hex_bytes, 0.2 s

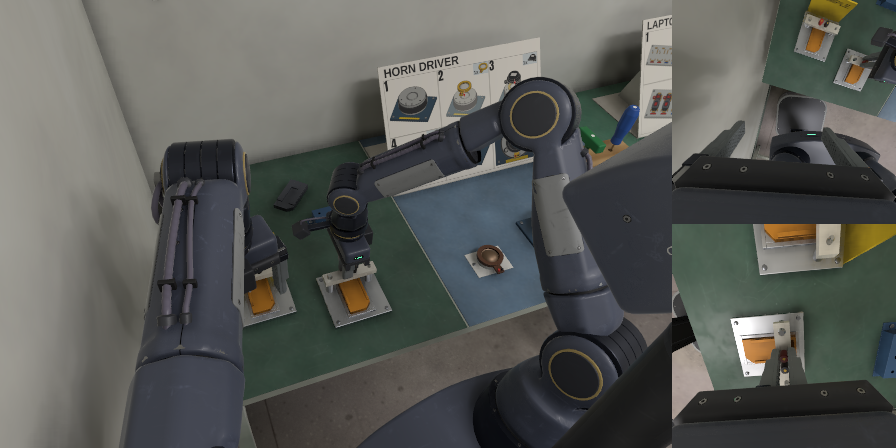R 29 828 609, 0 100 0, -34 0 94, 11. L -120 567 362, 0 100 0, 86 0 51, 110. Camera 1693, 1 75 66, 100 -1 0

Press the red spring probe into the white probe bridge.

800800800800800800D01800800800800800800000
